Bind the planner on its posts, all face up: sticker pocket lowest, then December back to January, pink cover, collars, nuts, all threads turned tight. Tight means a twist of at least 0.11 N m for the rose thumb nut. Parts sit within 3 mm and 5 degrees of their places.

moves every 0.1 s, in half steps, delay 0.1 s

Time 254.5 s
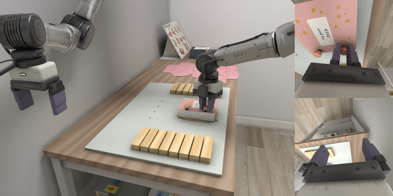C524 R433558373500600500407500536094e439523454 L553599441500600500568500426020e610517395

L497504499500608500500e486496494
L498504501500610500500e483496493
L496504502500610500500
L496504502500608500500
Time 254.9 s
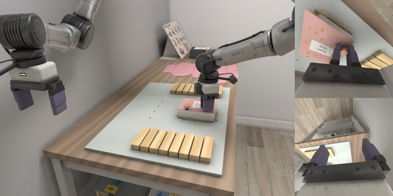C524 R433558373500600500407500536094e439523454 L553599440500600500502500400020e604514390

L496504502500606500500
L497504504500596500500e422472473
L497504504500578500510
L497504504500546500500
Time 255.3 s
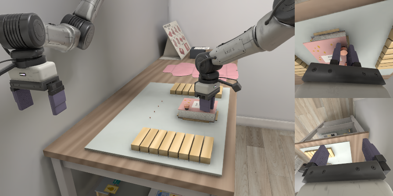C524 R433558373500600500407500536094e439523454 L552599440500600500427500432020e588507382

L498504505500516500500
hold
hold
L499500498500500500500
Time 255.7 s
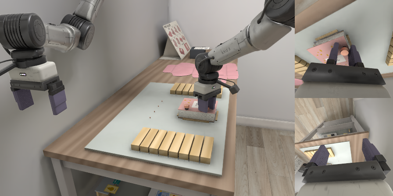C524 R433558374500600500407500536094e439523454 L552600441500600500418500442030e582506382

hold
hold
hold
L498500501500468500500
L498500501500434500500
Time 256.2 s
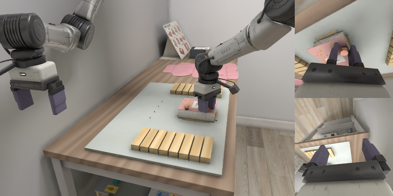C524 R433558373500600500407500536094e439523454 L552600440500600500418500443030e582506381

L503500501500412500500e580532527
L503500501498398501500
L502500499498392501500
L500500500500392500500
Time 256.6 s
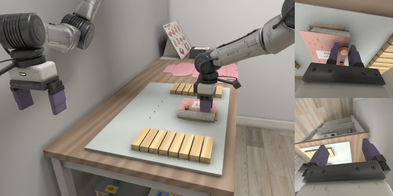C524 R433558373500600500407500536094e439523454 L552599441500600500468500405030e598512387

L500500500500392500500
L500500500498392501500
L500500500498392501500
L498500501498392501500
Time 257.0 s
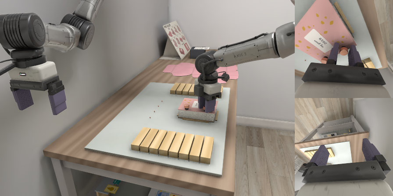C524 R433558373500600500407500536094e439523454 L552599441501600500538500408030e612519397

L498500501498394501500
L500500500499394503500
L500500500499392503500
L500500500500392500500
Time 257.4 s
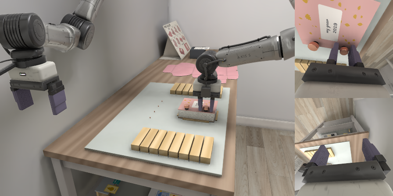C524 R433558373500600500407500536094e439523454 L552599441500600500597500475030e622524409

L498500501500392500500
L500500500498392501500
L500500500498392501500
L500500500500392500500
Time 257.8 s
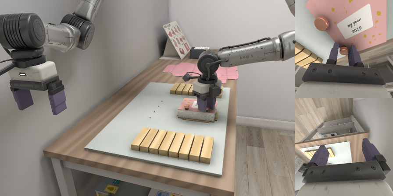C524 R433558373500600500407500536094e439523454 L552599441500600500584500554030e628529422

L498500501500392500500
L498500501498394501500
L500500500498392501500
L500498500500392500500
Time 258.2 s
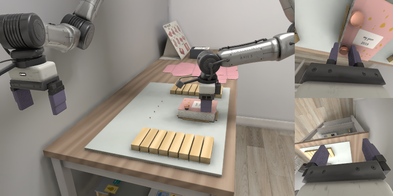C524 R433558373500600500407500536094e439523454 L552599441500600500518500598030e631532437

L500498500500392500500
L500500500498392501500
L500500500498392501500
L500500500500392500500e482508580
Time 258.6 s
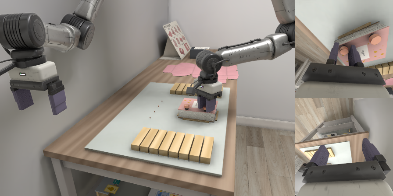C524 R433558373500600500407500536094e439523454 L552599440500600500439500579030e631535454

L498500501500394500500
L500500500498392501500
L501500502498392501500
L500498500498394501500e452498588
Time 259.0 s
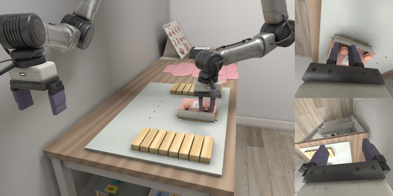C524 R433558373500600500407500536094e439523454 L552599440500600500402500519030e625536473

L497498499500392500500
L500500500500392500500
L499500503499392498500e424486582
L498500501497392499500
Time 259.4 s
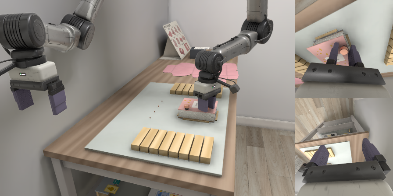C524 R433558373500600500407500536094e439523454 L552599440500600500426500433030e613535493

L499500498498394501500
L500500500500394500500e412478557
L498498501500392500500e451488528
L500498500497394499470e487496509
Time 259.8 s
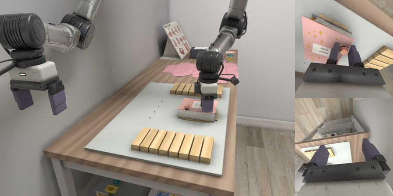C524 R433558374500600500407500536094e439522454 L552599441500600500498500400030e594531508

L501498497497406499500e502500499
L497500499500422500500e498500501
L497500499500456500500
L500500500500486500500
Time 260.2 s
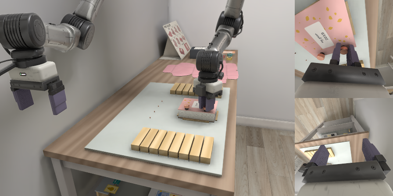C524 R433558373500600500407500536094e439523454 L552599441500600500564499423020e592530509

hold
hold
hold
hold
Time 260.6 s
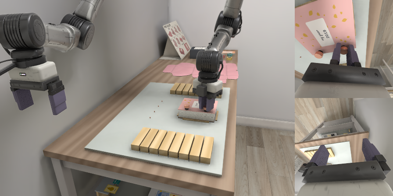C524 R433558373500600500407500536094e439523454 L552599441501600500569499427020e591530509

L500502500500532500500
L500502500500566500500e537510480
L500502500500588500500
L498504501500602500500
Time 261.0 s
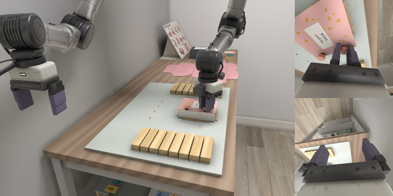C524 R433558373500600500407500536094e439523454 L552599441500600499550499413020e595531507

L498504501500608500500e589522427
L498504501500608500500
L498504501502608499500e576514414
L498504501502608499500
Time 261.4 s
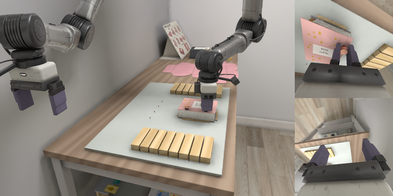C524 R433558373500600500407500536094e439523454 L552599440500600499474499403020e612535493

L499504503500608500500e559506407
L499504503500608500500
L499506503501608497500
L499506503501608497500e531496405
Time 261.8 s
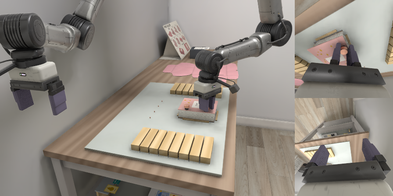C524 R433558373500600500407500536094e439523454 L552599440500600499412499453020e625537474

L499506503502608499500
L500506504502608499500
L500506504499608498500
L502506504499610498500
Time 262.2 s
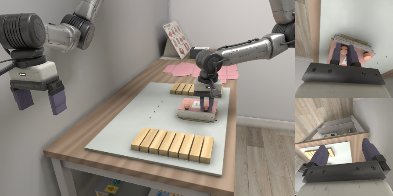C524 R433558373500600500407500536094e439523454 L552599440500600499405500531020e631535454

L502506504501608497500
L502506504501608497500e494486420
L502506504501608497500
L504506503501608497500
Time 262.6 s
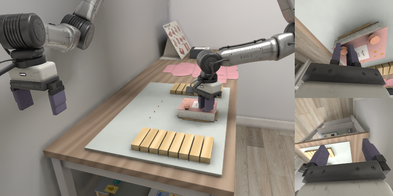C524 R433558373500600500407500536094e439523454 L552599440500600499458500591020e631532437

L504506503499608498500
L503506501499608498500
L503506501501608497500
L503506501499608498500
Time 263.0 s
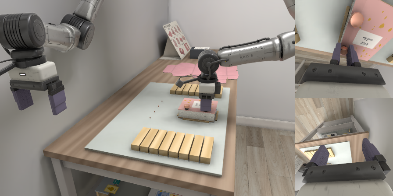C524 R433558373500600500407500536094e439523454 L552599441500600500537501593020e628529423

L503506501499608498500e471478436
L503506501499608498500
L502506499499610498500
L502506499502610499500
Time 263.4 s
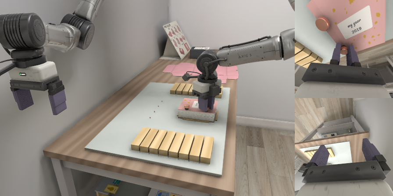C524 R433558373500600500407500536094e439522454 L552599441500600499593500537020e622525410

L502506499501608497500
L502506499499608498500
L500506500500608500500
L500506500500610500500
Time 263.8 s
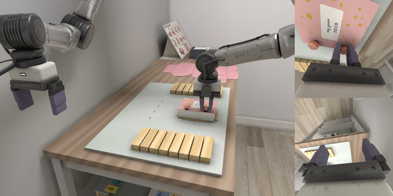C524 R433558373500600500407500536094e439522454 L552599441500600500591500458020e614519398

L500506500500610500500e453480463
L500506500499610498500e473490482
L500506500499608498500e486496494
L498506501500608500500e469488482
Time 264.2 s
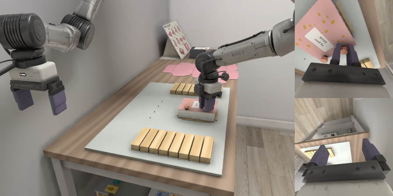C524 R433558373500600500407500536094e439523454 L552599441500600500531500405020e605515391

L498506501500610500500
L498506501500608500500
L499506503500596500500
L499506503499578498500
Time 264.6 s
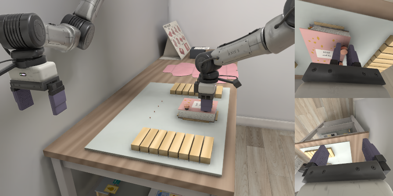C524 R433558373500600500407500536094e439523454 L552599440500600500454500411020e594510385

L499506503499546498500e462490492
L499506503500518500500
hold
hold
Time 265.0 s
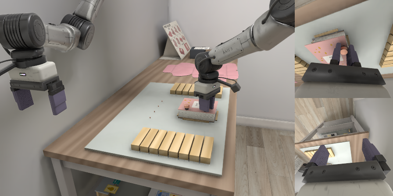C524 R433558373500600500407500536094e439523454 L552599440500600499425500434020e586507382

L499506503500502500510
hold
hold
hold
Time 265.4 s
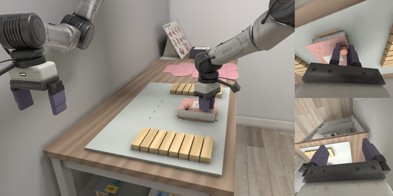C524 R433558373500600500407500536094e439523454 L552599440500600499424500435026e585506382

hold
hold
L501500502500484500500
L501500502500454500500
L501500502501428502500
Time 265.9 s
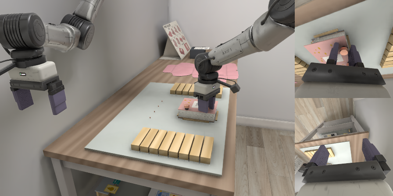C524 R433558373500600500407500536094e439523454 L552600440500600499427500431030e586507383

L500500500501410502500
L501500502500402500500
L501500502500400500500
L500500500498398501500
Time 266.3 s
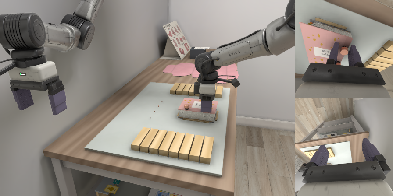C524 R433558373500600500407500536094e439523454 L552599441500600500483500401030e600513388

L502502499498398501500
L501502502500406500470
L500500500500420500500
L500500500498444501500
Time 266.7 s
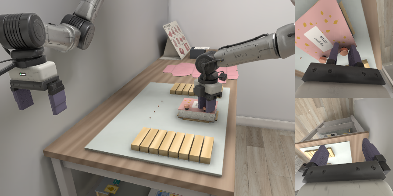C524 R433558374500600500407500536094e439523454 L552600441501600500555500416030e613519398

L500500500498474501500
hold
hold
hold
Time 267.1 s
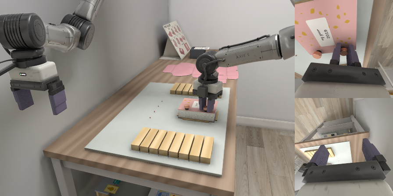C524 R433558373500600500407500536094e439523454 L552600441500600499575499433020e616521402

hold
L500500500500530500500
L500502500500562500500
L498502501502584499500
L498502501502596499500
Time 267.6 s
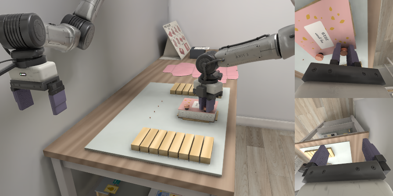C524 R433558373500600500407500536094e439523454 L552600441500600499558499419020e614520399

L496504502500604500500
L497504504500604500500
L497504504500604500500e433472464
L497504504502602499500
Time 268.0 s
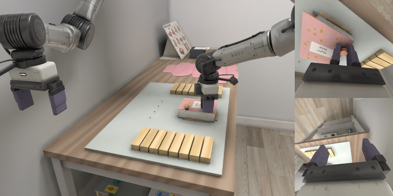C524 R433558373500600500407500536094e439523454 L553600440500600499488499401020e601514389

L498504505502592499500
L498504505500576500500
L499504507500546500500
hold
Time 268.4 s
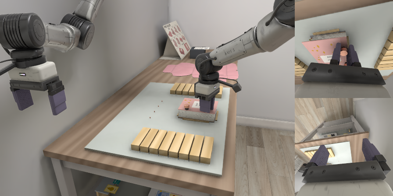C524 R433558373500600500407500536094e439522454 L552600440500600499430499429020e587507383

hold
L499504507500504500515
hold
hold
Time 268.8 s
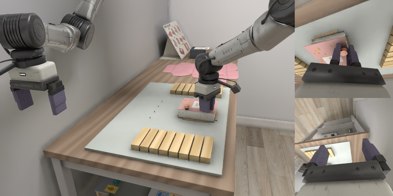C524 R433558373500600500407500536094e439522454 L552600440500600499425499434020e585507382

L500502504
L502500499500500500500
hold
L500498500
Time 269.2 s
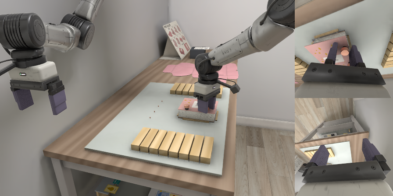C524 R433558373500600500407500536094e439522454 L552600441500600499424500435035e585507382

L500490500
L500478500500500500540
L500464500500500500540e508486489
L498452501500500500540
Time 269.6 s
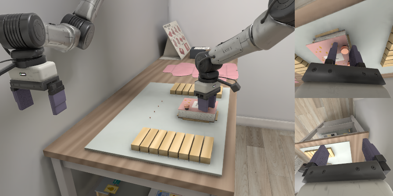C524 R433558373500600500407500536094e439522454 L552598441500600499424500435035e585506382

L500438500500500500540
L499430498500500500532
L500436500
L500446500
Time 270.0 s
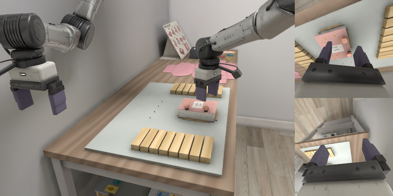C524 R433558374500600500407500536094e439523454 L552587441500600499424499435061e586499377

L500462500
L500476500
L498488501
hold
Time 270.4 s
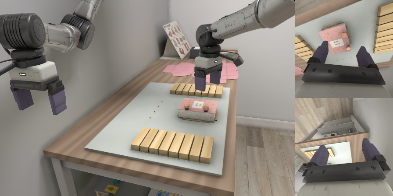C524 R433558373500600500407500536094e439523454 L552576441500600499424500435080e586495375

hold
hold
hold
hold
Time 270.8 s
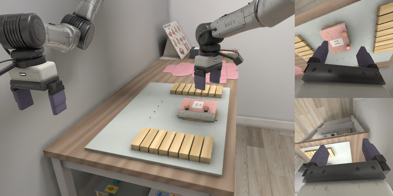C524 R433558373500600500407500536094e439523454 L552575441500600499424500435080e585495375

hold
hold
hold
hold
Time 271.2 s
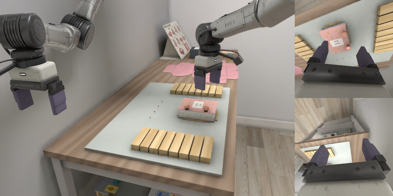C524 R433558373500600500407500536094e439523454 L552575441500600499424500435080e585495375

done
